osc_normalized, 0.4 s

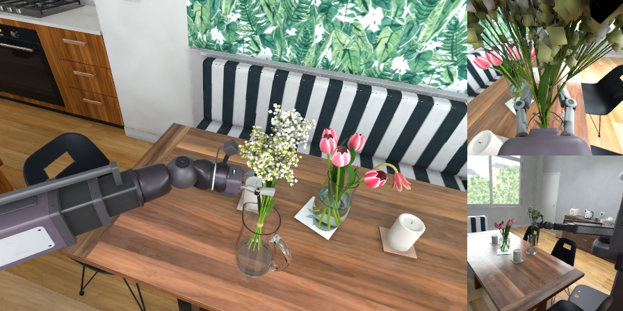R 722 314 1101, 100 1 -8, 1 -100 1, 38. Camera 641 -122 1540, -1 77 -64, 100 5 6

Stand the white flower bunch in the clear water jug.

[-0.002, 0.002, -0.156, -0.001, 0.001, 0.000, 0.32]
